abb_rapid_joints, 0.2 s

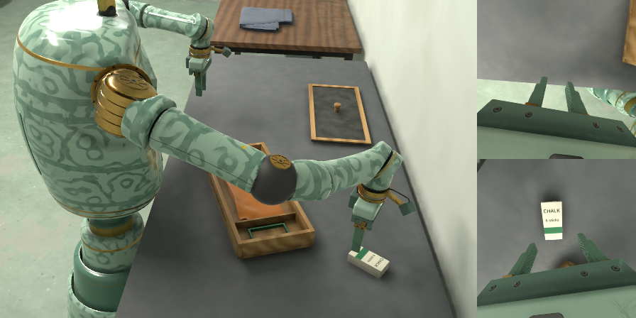R joints 75 44 -80 64 108 -97 96, 559 -375 85, -3 -1 -100, -74 -67 2, 80. L joints 40 76 -44 126 110 -108 51, 351 351 144, -1 -1 -100, -49 -87 2, 36. Torso joints 354. Base. Camera -5 -1110 897, 26 78 -57, 95 -30 2
T_ROB_R: MoveAbsJ [75.4,44.2,-79.8,63.5,108.4,-97.1,96.3], vmax, fine, tool0;
T_ROB_R: g_MoveTo 79.9;
T_ROB_L: MoveAbsJ [39.6,75.5,-44.2,126.0,109.9,-108.0,50.5], vmax, fine, tool0;
T_ROB_L: g_MoveTo 36.3;
Set_torso [354.0];
Set_base [0.0,0.0,0.0];

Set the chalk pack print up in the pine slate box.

T_ROB_R: MoveAbsJ [75.9,41.9,-79.1,55.9,108.0,-95.5,99.6], vmax, fine, tool0;
T_ROB_L: MoveAbsJ [39.4,75.6,-44.3,126.2,109.7,-107.8,50.4], vmax, fine, tool0;
Set_base [0.0,-0.1,0.0];
